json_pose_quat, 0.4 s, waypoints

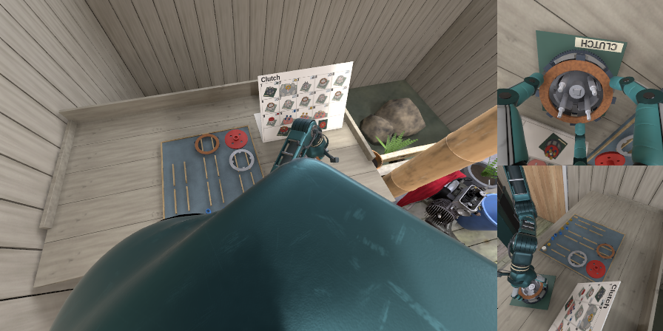R 110 -504 73, 0 0 -100, 62 78 0, 109, tips 0 -70 152, 51 29 152, -51 29 152. Base. Head -53 63. Camera 69 -51 776, 28 -36 -89, -79 -61 0
{"arm": {"position": [0.110, -0.504, 0.073], "rotation": [0.001, -0.331, -0.944, 0.000], "gripper": 0.109, "thumb": [0.000, -0.070, 0.152], "index": [0.051, 0.029, 0.152], "middle": [-0.051, 0.029, 0.152]}, "base": [0.000, 0.000, 0.000], "head": [-0.918, 1.097]}

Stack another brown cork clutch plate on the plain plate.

{"arm": {"gripper": 0.125, "thumb": [0.000, -0.073, 0.153], "index": [0.060, 0.035, 0.152], "middle": [-0.061, 0.035, 0.151]}, "base": [0.000, 0.000, -0.001], "head": [-0.916, 1.097]}
